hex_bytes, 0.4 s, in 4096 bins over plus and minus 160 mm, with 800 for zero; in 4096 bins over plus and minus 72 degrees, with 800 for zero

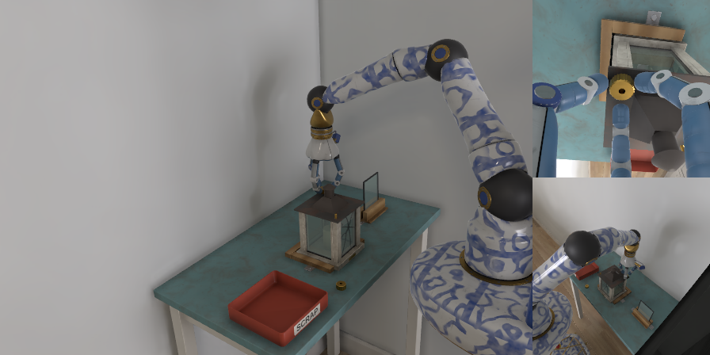R 118 599 1280, -1 100 -1, 46 0 -89, 30, tips 0 -23 146, 21 11 146, -20 11 146. Base. Camera 773, -3 40 92, 100 7 0

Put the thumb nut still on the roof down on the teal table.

7FC8007EA801800D94C868007EF8028008008007F980C80F800800800
